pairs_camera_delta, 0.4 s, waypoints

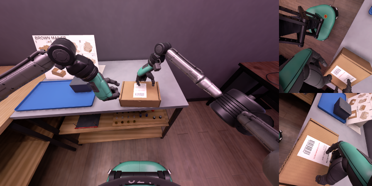R 39 -52 563, 20 67 71, -96 -2 29, 48, tips 15 5 124, 14 91 125, 6 43 74, -10 40 66, -21 39 59. L -100 -16 415, 52 -8 85, 0 -99 -10, 14, tips 15 -26 124, 15 -68 125, 6 -44 74, -10 -40 66, -21 -39 59. Base. Head 0 41. Camera 1286, 0 -66 -75

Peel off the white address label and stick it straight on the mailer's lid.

R: position x=+1 y=+10 z=-12 rotation rx=-0.3 ry=+0.3 rz=-0.2 grip=-1 thumb thumb_x=+0 thumb_y=+0 thumb_z=+0 index index_x=+1 index_y=-2 index_z=+1 middle middle_x=+0 middle_y=+0 middle_z=-1 ring ring_x=+0 ring_y=+0 ring_z=+0 little little_x=+0 little_y=+0 little_z=+0 | L: position x=-19 y=-3 z=-6 rotation rx=-0.2 ry=-0.1 rz=+0.1 grip=+1 thumb thumb_x=+0 thumb_y=+1 thumb_z=+0 index index_x=+0 index_y=+0 index_z=+0 middle middle_x=+0 middle_y=+0 middle_z=+0 ring ring_x=+0 ring_y=+0 ring_z=+0 little little_x=+0 little_y=+1 little_z=-1 | base forward=+0 left=+0 turn_left=+0.0 | head pan=+0.1 tilt=+0.0
